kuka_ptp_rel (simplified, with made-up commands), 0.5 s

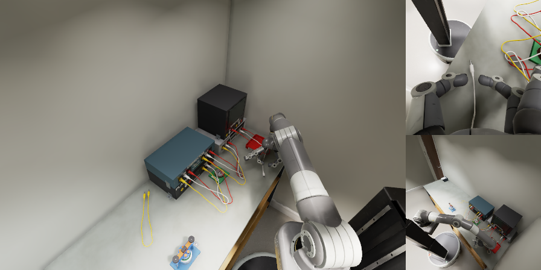R joints 79 80 -27 45 -9 123 -138, 112 -569 57, 16 61 -77, 99 -15 9, 20, tips 0 -23 158, 30 125 157, 0 20 160, -30 125 157. Torso joints 822. Base. Camera 379 271 1017, 10 -74 -67, -99 -13 -1

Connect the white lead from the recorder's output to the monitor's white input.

PTP_REL {A1 -1.69, A2 2.06, A3 -1.30, A4 3.73, A5 5.52, A6 -4.99, A7 1.51}
GRIP(20.1)
